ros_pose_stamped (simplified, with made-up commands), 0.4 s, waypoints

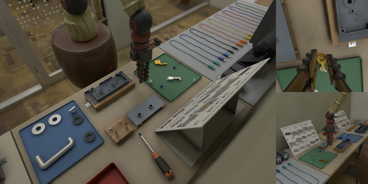R 497 -59 905, 1 1 -100, -94 34 0, 20. Base. Camera 826 -517 1479, -39 50 -77, 80 60 -1
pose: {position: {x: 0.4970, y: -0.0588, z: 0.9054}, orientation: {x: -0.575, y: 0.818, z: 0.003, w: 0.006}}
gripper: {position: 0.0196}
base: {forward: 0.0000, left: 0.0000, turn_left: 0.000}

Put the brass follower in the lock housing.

pose: {position: {x: 0.4168, y: -0.1317, z: 0.9146}, orientation: {x: -0.590, y: 0.807, z: 0.004, w: -0.001}}
gripper: {position: 0.0106}
base: {forward: 0.0002, left: 0.0000, turn_left: 0.000}
